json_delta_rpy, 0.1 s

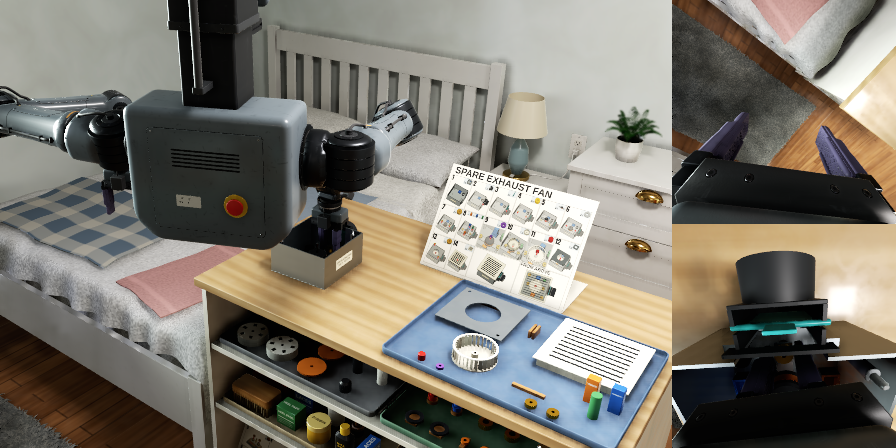R 525 -111 38, 2 -1 -100, -26 -96 1, 30. L 331 401 181, 1 0 -100, 0 -100 0, 94. Base. Camera -1273 -488 1004, 88 18 -44, 20 -98 2

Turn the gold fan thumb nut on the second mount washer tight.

{"right": {"position": {"x": -0.2, "y": -0.5, "z": -0.3}, "rotation": {"roll": -0.4, "pitch": 0.1, "yaw": 11.7}}}
